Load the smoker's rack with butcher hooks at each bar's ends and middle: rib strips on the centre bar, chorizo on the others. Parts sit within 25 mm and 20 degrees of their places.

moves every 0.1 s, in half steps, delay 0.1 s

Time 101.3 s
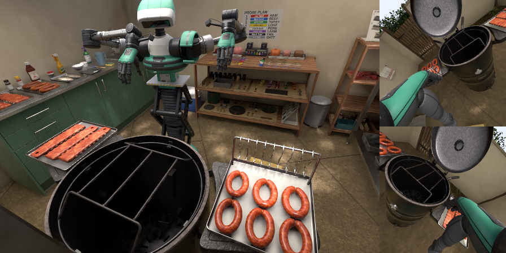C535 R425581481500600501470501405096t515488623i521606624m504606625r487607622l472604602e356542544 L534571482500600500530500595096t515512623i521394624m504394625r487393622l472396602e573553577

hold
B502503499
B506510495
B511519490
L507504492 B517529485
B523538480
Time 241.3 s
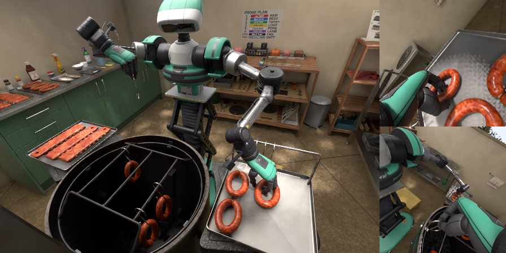C535 R437567441507598519595500470000t514541624i519549625m506545563r490543556l478542551e382548510 L553646358505599511418498557019t515471625i524437626m506436626r490460563l479461557e578578437

Ll500500498
Lr500500497l500500498
hold
L500496500r499500497l500499498
L500488500
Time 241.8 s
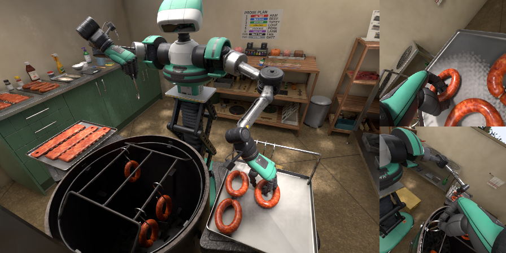C535 R437567441507598519595500470000t514541624i519549625m506545563r490543556l478542551e382548510 L553646358505599511418498557019t515471625i524438626m507437625r491460559l479460554e578578437

L500474500
L500450500r500499499l500499498
L497426499
L491406496498504501500
L485396495498510504500r500499499
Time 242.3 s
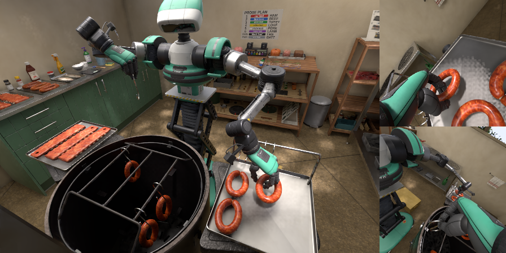C535 R437567441507598520595500470000t514541624i519549625m506545563r490543556l478542551e382548510 L552634358505599511418498558019t515471625i524438626m507437626r490459557l478458551e579575437

L473398490494522506500
L459404485492532509500
L442412480488544511500r500498499
L434414478485550513500
L431418477484554516500e507480505
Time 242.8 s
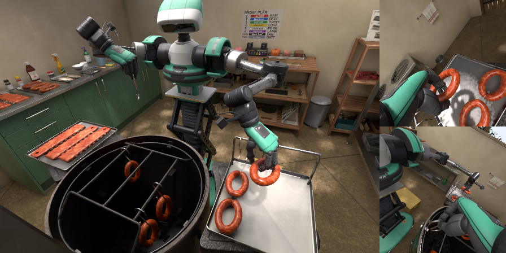C535 R437567441506598520595500470000t514541624i519549625m506545563r490543556l478542551e382548510 L544611354500600505434497575019t515471625i524438626m507437626r490458556l478458551e581571438

L431420477484554516500
L440428479484548516500
L449442483487540514500
L465460488492528509500
L479474491494516506500
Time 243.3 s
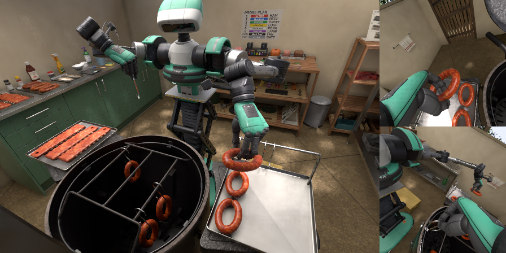C535 R437567441506598519595500470000t513541624i519549625m506545563r490543556l478542551e382548510 L527592348487599495472501596019t515471625i524438626m507437626r490457556l478458551e581567438

L491486496
L497494499498502501500
hold
hold
hold
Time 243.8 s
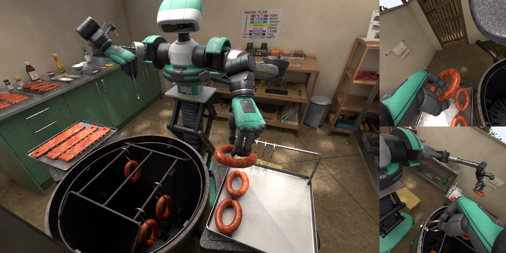C535 R437567441507598520595500470000t513541624i519549625m506545563r490543556l478542551e382548510 L524589347484599493479503598019t515471625i524438626m507437626r490457556l478458551e580567437

hold
L493500508501506502500
L482500517503512505500
L468500532506522510500
L454498545508534514500
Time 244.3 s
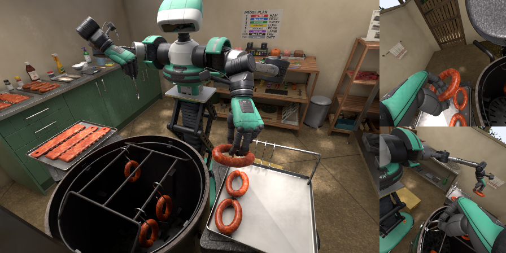C535 R437567441507598520595500470000t513541624i519549625m506545563r490543556l478542551e382548510 L522589349482598495483502599019t515471625i524438626m507437626r490457556l478458551e581567438

L441500557511548519500
L431502565515556522500
L428502567517560525500
L425502566517562525500
L426502564517562525500e483506487
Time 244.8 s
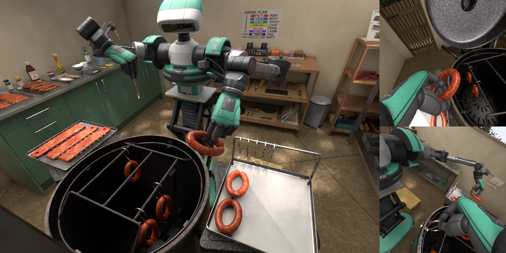C535 R437567441507598519595500470000t513541624i519549625m506545563r490543556l478542551e382548510 L506590364469594517526491596019t515471624i524438626m507437626r490457556l478458551e583569440

L428502563517562525500e476508482
L428502563518560527500
L428504563519560526500
L426504564518562524500
L424504565517562525500
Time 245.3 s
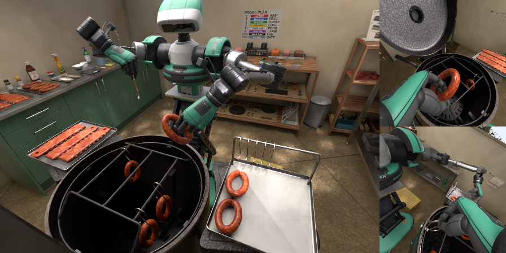C535 R437567441506598519595500470000t513541624i519549625m506545563r490543556l478542551e382548510 L487591382468581549574489567019t516471624i524438626m507437626r490457556l478458551e576572435

L421504567517562525500
L420506569517560525500
L418504570517556525500e409526474
L420504569515552522500e407518479
L422502561511538515500e419514487
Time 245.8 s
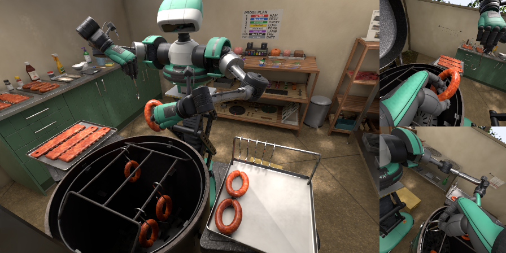C535 R437567441506598520595500470000t513541624i519549625m506545563r490543556l478542551e382548510 L467592400486566574598502517019t516471624i524438626m507437626r490457556l478458551e555580426

L427502554508524509500e433512492
L432500546506514506500e448508498
L435500540502508503500
L448500530
L462500522501500502500
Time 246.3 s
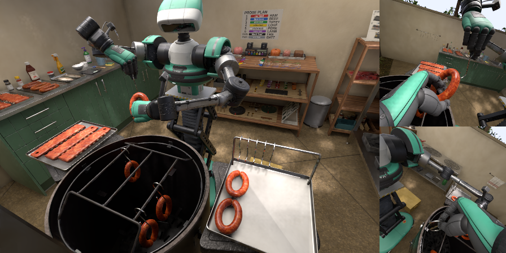C535 R437566441506598519595500470000t513541624i519549625m506545563r490543556l478542551e382548510 L449592414498561580599510495019t516471624i524438626m507437626r490457556l478458551e538582425

L481498511
hold
hold
hold
hold
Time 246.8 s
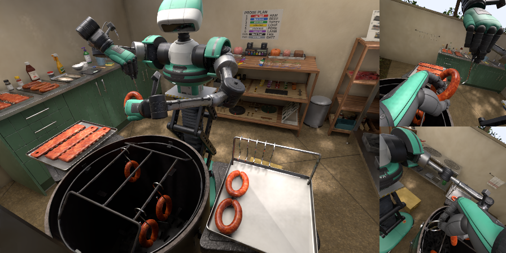C535 R437567441507598520595500470000t513541624i519549625m506545563r490543556l478542551e382548510 L444592417498560580599510495019t516471624i524438626m507437626r490457556l478458551e535583425

hold
L501498513501504502500
L502496527502506503500
L501498541502506503500
L497500548502506503500
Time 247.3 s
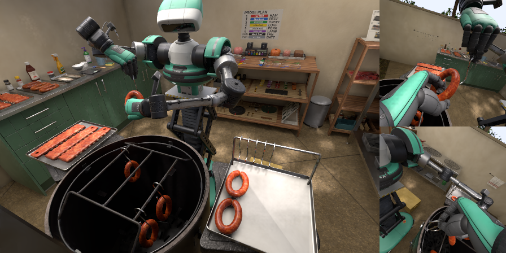C535 R437567441507598520595500470000t513541624i519549625m506545563r490543556l478542551e382548510 L444592420499560580599511493019t516471624i524438626m507437626r490457556l478458551e535584425

L496512546
L496522537
L497532527
L499534519e514512504
Rt503510496i500490496m500501499 L500532516
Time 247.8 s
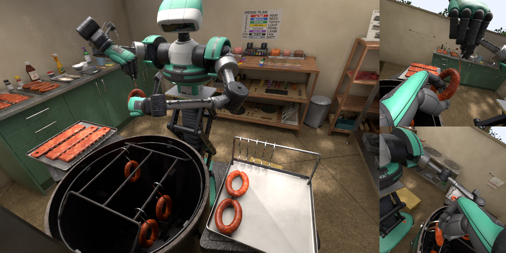C535 R437567441507598520595500470000t513542624i519549625m506545563r490543556l478542551e382548510 L443596430500559581599513490019t516471624i524438625m507437626r490457556l478458551e539588426

Rt503511496i500489495 L500526516
Rt505511496i501488495 L500516512
L500510504
hold
hold
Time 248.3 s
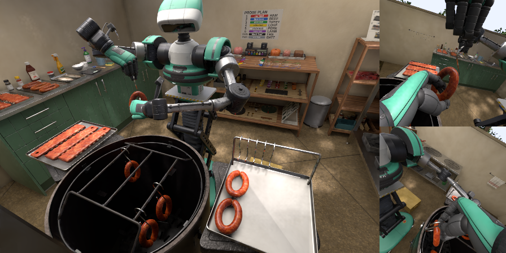C535 R437567441506598520595500470000t511542624i519549625m506546562r490543556l478542551e382548510 L443600433500559581599514490019t516471624i524438625m507436626r490457556l478458551e541590427

Lt502486496i498507498m499508497
Lt500495499i499502499m500503499
Lt500501500i500499500m500499500
Lt500501500m500499500
Lt500502500i500498500m499499500
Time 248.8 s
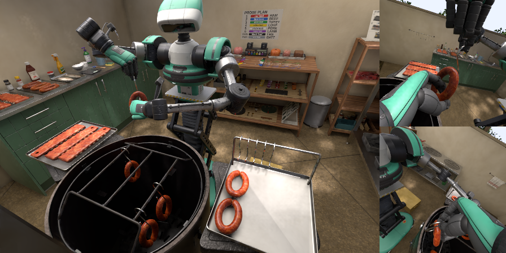C535 R437567441507598519595500470000t511542624i520549625m506546562r490543556l478542551e382548510 L443600433500559581599514490021t516471625i524437625m508435626r490457556l478458551e541590427

Lt500502500i500497500m499499500
Rt507511496 Lt500505500i500493500m500495500r500501501l500501501
Lt499505500i500493500m499493499r500501502
Rt507508498i499493497 Lm499496499r500502506l500501504
Rt506505499i498496498m500499501r500499501l501499501 Lr500501504l500501503
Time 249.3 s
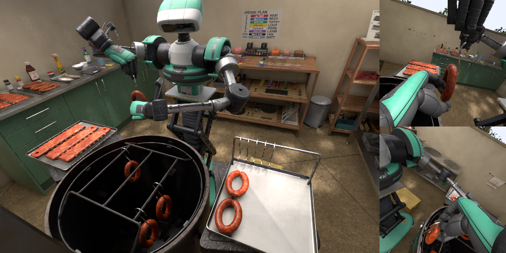C535 R437566441507598519595500470000t512542624i520548625m506546562r490543556l478542551e382548510 L443601433500559581599513490031t516476625i524431625m507429626r490458557l478459551e541590427

Rm500499503r500499502l501499502 L500498500r500502507l501501506
L501492490m500501500
Rm500499503r500499502 L501484478r500501504l501501504
Rt501506498l500499501 L504474463496496498500l500500502
Rt501507498 L511472455493490495500t500498500i500502500m500502500r500500501
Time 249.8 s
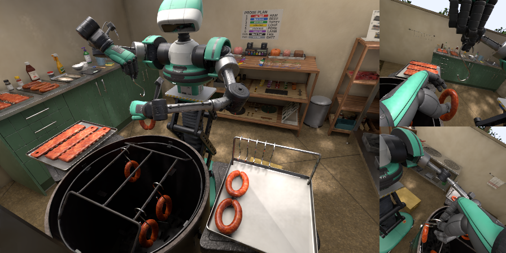C535 R437566441507598519595500470000t515541625i517550625m506544565r490542558l479541553e382548510 L443600431500559581599513490034t515478625i524428625m506429625r490460565l479461558e540589426

Rt501506498 L523478452487482489500t500494499
Ri501495498 L534488455481472483500t500499500
L544492452474464478500
R500500500500502500500 L550492446469456474500t500502500e574452504
R493500492500508500500 L550492443466452473500
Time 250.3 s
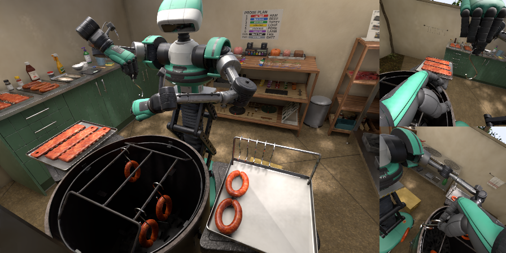C535 R437567441507598520595500470000t514541624i517550625m506544566r490541559l478540553e382548510 L449596418493570571600501509030t515475624i524430625m506430625r490460566l478461559e548582425

R487500485500516500500 L549492444465452472500
R477502476500526500500 L545492446465454472500
R469502467499536498500i500495499 L545494446465454472500
R463504459499546498500 L545496446465452472500
R461504456501552497500e490492519 L547496445468450472500
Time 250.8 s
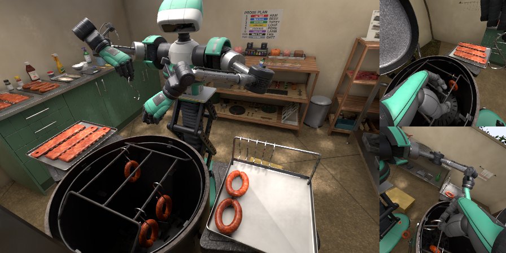C535 R433567436510598518588499453000t514541624i517551625m506544566r490541559l478540553e381548511 L462595402488590541585487551031t515476624i524430625m506430625r490460566l478460559e563571428

R461504456501554497500t502507498i501492497e491486521 L549500442469450474500
R461502456499556498500t502509498i501491497m500501499r500501499l501501500 L553504440471448473500
R463502456499556498500t503510497i502490496m500501498l500501499 L555510436474444476500
R464504458499556498500t503511496i502489496r500501498l500501498 L558516432478442478500
R464504458500556500500t503512496m500500498 L563524429481440483500
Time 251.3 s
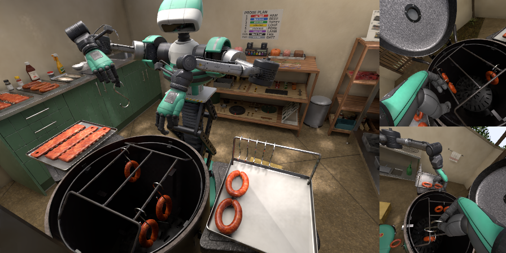C535 R423568425519597511556499417000t513541625i517550625m506545566r490542558l479541553e379546516 L476595385498599512549491587031t515476624i524430625m506430625r490460566l478460559e567566430

R465504460500556500500t503513495i502488495r499501498 L565530428484438488500
R467504459499556498500i502488495e504478507 L568536426489436493500e494502494
R468504461499556498500m500500499e509474504 L568540426493436495500e487502498
R468504461500554500500t503513496e512476497 L567542429493436500500
R467504459500554500500e517476490 L567546432495436503500
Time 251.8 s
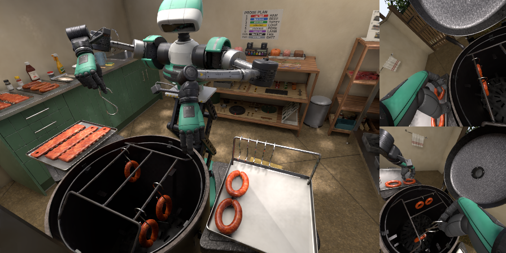C535 R414570413523597501508499400000t513541624i518549625m506545563r490543556l478541551e380541518 L493603365504600500494501600031t515476624i524430625m506430625r490460566l478460559e566566429

R467504459499556498500e522472485 L567550432497434506500
R466504457499556498500 L567550432497436506500
R466506457502556499500 L562546439499442505500
R465506455502556499500 L553546448499450505500
R465506455502554499500 L538554462498462504500
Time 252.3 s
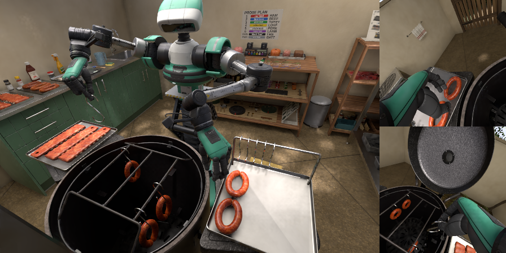C535 R405571402522597490460499409000t513541624i518549625m506545563r489543556l478541551e386536513 L510614347500600497442503581031t515476624i524430625m506430625r490460566l478460559e560570427

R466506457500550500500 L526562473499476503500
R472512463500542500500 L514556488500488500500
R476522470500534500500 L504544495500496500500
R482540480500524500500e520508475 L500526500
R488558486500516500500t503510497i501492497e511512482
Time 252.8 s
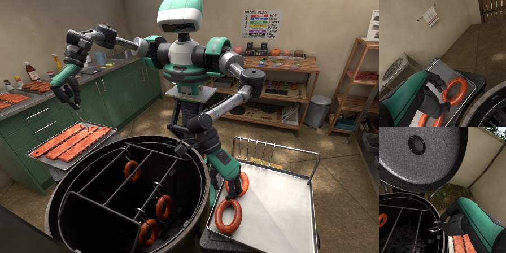C535 R396574391517597482426500432000t512541624i518549625m506545563r489543556l478541551e395535502 L516627341498600495427502568031t515476624i524430625m506430625r490460566l478460559e555575426

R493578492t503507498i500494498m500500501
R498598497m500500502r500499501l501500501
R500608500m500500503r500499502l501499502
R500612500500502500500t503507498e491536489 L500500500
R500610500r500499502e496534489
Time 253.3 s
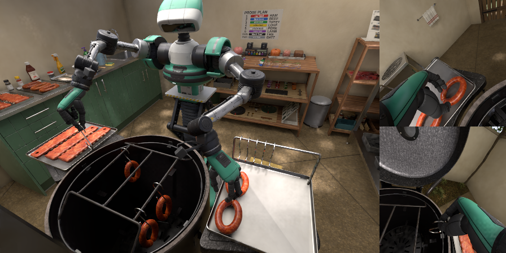C535 R394595389515597481422500438000t512540625i517550625m506544565r490542557l478541552e394542499 L516629341498600495427502568031t515476624i524430625m506430625r490460566l478460559e555576426

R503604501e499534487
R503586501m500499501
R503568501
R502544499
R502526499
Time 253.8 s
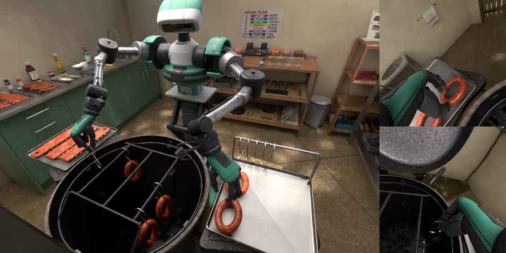C535 R395620389515597481421500438000t512540625i517550625m506544567r490541559l479540553e393551496 L516629341498600495427502568031t515476624i524430625m506430625r490460566l478460559e555576426

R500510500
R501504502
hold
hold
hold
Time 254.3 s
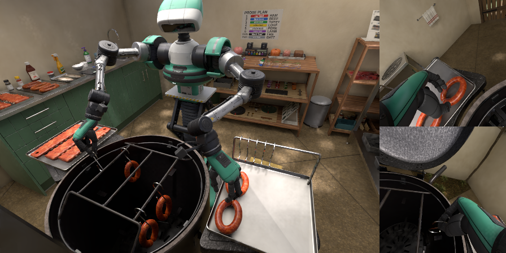C535 R395624389515597481421500438000t512540625i517550625m506544567r490541559l479540553e394553495 L516629341498600495427502568031t515476624i524430625m506430625r490460566l478460559e555576426

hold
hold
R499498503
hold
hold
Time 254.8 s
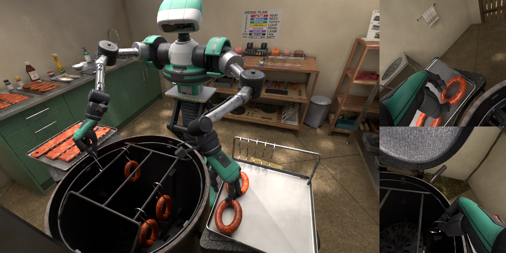C535 R395624389515597481421500438000t512540625i517550625m506544567r490541559l479540553e393552495 L516629341498600495427502568031t515476624i524430625m506430625r490460566l478460559e555576426

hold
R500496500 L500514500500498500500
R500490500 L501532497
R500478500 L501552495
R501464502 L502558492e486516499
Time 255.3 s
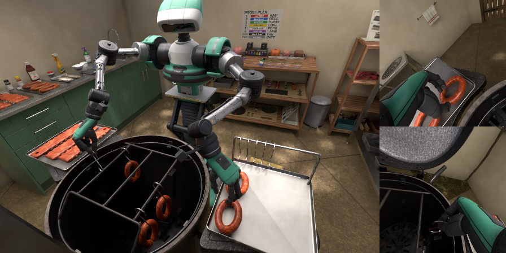C535 R395623389515597481421500438000t512540625i517550625m506544567r490541559l479540553e393552496 L516632341498600496426502567031t515476624i524430625m506430625r490460566l478460559e554577426

R501446502 L508550491e488512500
R501428502500498500500 L512532489498498501500
R503418505500496500500e499464514 L515522489
R505410509500492500500e499458519 L515516489
R509412516501486502500e493462525 L510516494
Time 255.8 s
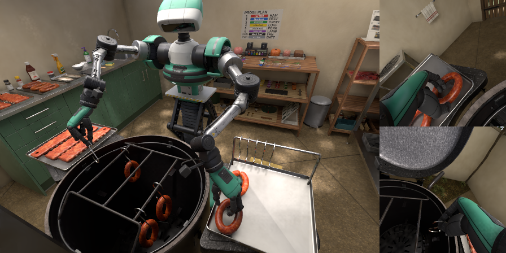C535 R395608390515597481422500438000t512540625i517550625m506544567r490541559l479540553e393546498 L518643338498600495426501567031t515477624i524430625m506430625r490460566l478460559e551580426

R514420524501478502500 L505514497t500497500i500502500m500502500
R521434536500468500500 Lt500495500i500505500m500504500
R526444545500456500500t503509497i501493497 L500502500m500504500
R530452556499446503500t503510497i501491497m500501499r500501499 Lt500496500i500505500m500504500
R535456561499438503500t503508498i501495498e458502559 Lt500501500i500505500m500504500
